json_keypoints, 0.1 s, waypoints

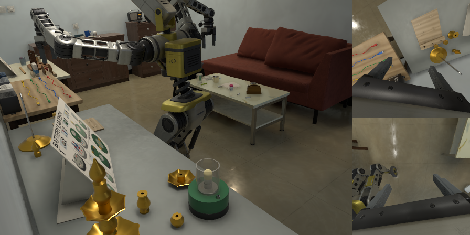R 159 -555 275, 0 0 -100, 0 -100 0, 110. L 447 437 352, 0 0 -100, -61 79 0, 96. Base. Camera -960 1082 614, 61 -68 -41, -76 -65 -6
{"right": {"points": [158.6, -554.5, 394.8, 159.0, -489.5, 274.8, 159.0, -619.5, 274.8]}, "left": {"points": [447.2, 437.6, 471.7, 411.0, 483.1, 351.7, 482.4, 391.4, 351.7]}, "base": [0.0, 0.0, 0.000]}

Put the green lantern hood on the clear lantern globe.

{"right": {"points": [159.8, -554.1, 394.8, 160.0, -489.2, 274.8, 160.0, -619.2, 274.9]}, "left": {"points": [445.7, 438.3, 471.7, 409.3, 483.4, 351.6, 481.5, 392.4, 351.7]}, "base": [-10.3, 0.1, -0.014]}
